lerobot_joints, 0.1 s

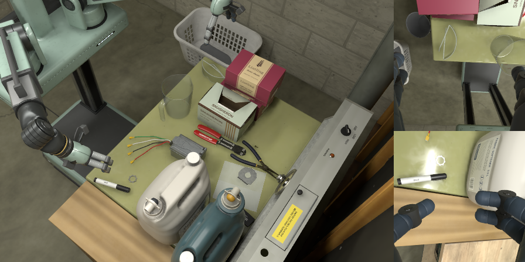R joints 25 105 106 26 -94 -39, 593 -302 221, 33 33 -88, 87 25 42, 46, tips 0 -38 137, 12 25 131, -12 25 131. L joints 14 116 203 0 -115 76, 598 304 324, 1 0 -100, 0 -100 0, 126, tips 0 75 145, 12 -74 147, -12 -74 147. Torso joints 703. Camera 1106 -534 1256, -30 42 -86, 80 60 2
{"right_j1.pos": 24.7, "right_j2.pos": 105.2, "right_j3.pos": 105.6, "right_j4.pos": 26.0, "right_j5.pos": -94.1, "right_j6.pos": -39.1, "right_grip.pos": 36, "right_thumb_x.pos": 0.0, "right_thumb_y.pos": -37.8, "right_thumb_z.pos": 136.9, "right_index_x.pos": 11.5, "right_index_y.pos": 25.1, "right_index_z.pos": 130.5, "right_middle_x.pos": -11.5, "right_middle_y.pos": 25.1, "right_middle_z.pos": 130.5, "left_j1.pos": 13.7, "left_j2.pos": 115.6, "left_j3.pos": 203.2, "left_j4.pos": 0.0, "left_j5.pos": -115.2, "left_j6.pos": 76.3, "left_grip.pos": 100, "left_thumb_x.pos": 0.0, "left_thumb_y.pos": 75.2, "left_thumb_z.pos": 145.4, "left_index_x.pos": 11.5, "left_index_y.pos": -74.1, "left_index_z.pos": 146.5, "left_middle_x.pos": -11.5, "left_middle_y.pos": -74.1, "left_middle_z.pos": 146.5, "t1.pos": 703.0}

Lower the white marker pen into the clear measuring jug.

{"right_j1.pos": 24.9, "right_j2.pos": 102.4, "right_j3.pos": 91.3, "right_j4.pos": 26.1, "right_j5.pos": -90.8, "right_j6.pos": -53.4, "right_grip.pos": 27, "right_thumb_x.pos": 0.0, "right_thumb_y.pos": -27.8, "right_thumb_z.pos": 129.9, "right_index_x.pos": 11.5, "right_index_y.pos": 22.4, "right_index_z.pos": 130.7, "right_middle_x.pos": -11.5, "right_middle_y.pos": 22.4, "right_middle_z.pos": 130.7, "left_j1.pos": 13.7, "left_j2.pos": 115.6, "left_j3.pos": 203.2, "left_j4.pos": 0.0, "left_j5.pos": -115.2, "left_j6.pos": 76.3, "left_grip.pos": 100, "left_thumb_x.pos": 0.0, "left_thumb_y.pos": 75.2, "left_thumb_z.pos": 145.4, "left_index_x.pos": 11.5, "left_index_y.pos": -74.1, "left_index_z.pos": 146.5, "left_middle_x.pos": -11.5, "left_middle_y.pos": -74.1, "left_middle_z.pos": 146.5, "t1.pos": 703.0}
